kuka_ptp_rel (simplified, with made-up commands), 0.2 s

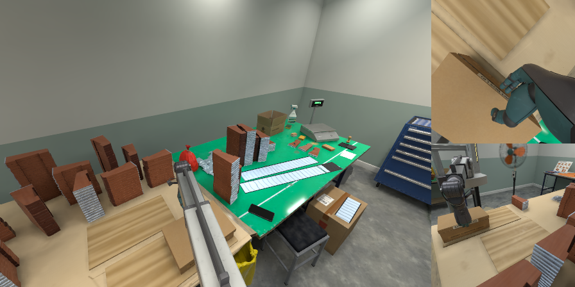R joints 24 87 204 0 -101 -18, 592 -241 148, -76 14 -63, 64 -1 -77, 45, tips 15 17 122, 21 79 123, 4 77 123, -13 77 119, -28 79 107. Torso joints 696. Base. Camera 19 106 904, 63 -62 -48, -70 -71 0

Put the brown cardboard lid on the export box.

PTP_REL {A1 0.07, A2 1.02, A3 -52.3, A4 -1.11, A5 5.98, A6 2.20}
GRIP(44.6)
SET_index({index_x 0.0, index_y -1.3, index_z 0.0})
